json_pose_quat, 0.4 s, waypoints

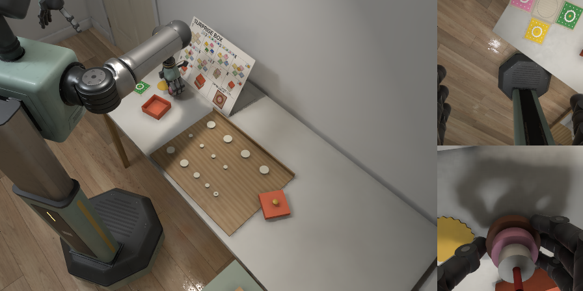R 579 -210 36, -3 -4 -100, -55 -84 5, 52, tips 0 -32 144, 23 29 145, 0 37 147, -23 30 146. L 449 184 396, 0 0 -100, 0 -100 0, 126, tips 0 76 145, 23 -74 147, 0 -74 147, -23 -74 147. Base. Camera -493 -779 1252, 55 17 -82, 31 -95 1
{"right": {"position": [0.579, -0.210, 0.036], "rotation": [0.025, 0.958, -0.285, -0.007], "gripper": 0.052, "thumb": [0.000, -0.032, 0.144], "index": [0.023, 0.029, 0.145], "middle": [0.000, 0.037, 0.147], "ring": [-0.023, 0.030, 0.146]}, "left": {"position": [0.449, 0.184, 0.396], "rotation": [0.001, 1.000, 0.000, -0.002], "gripper": 0.126, "thumb": [0.000, 0.076, 0.145], "index": [0.023, -0.074, 0.147], "middle": [0.000, -0.074, 0.147], "ring": [-0.023, -0.074, 0.147]}, "base": [0.000, 0.000, 0.000]}

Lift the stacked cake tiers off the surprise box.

{"right": {"position": [0.558, -0.259, 0.036], "rotation": [0.024, 0.958, -0.285, -0.008], "gripper": 0.037, "thumb": [0.000, -0.021, 0.142], "index": [0.023, 0.025, 0.145], "middle": [0.000, 0.025, 0.145], "ring": [-0.023, 0.025, 0.145]}, "left": {"position": [0.449, 0.183, 0.396], "rotation": [0.000, 1.000, 0.000, -0.001]}}
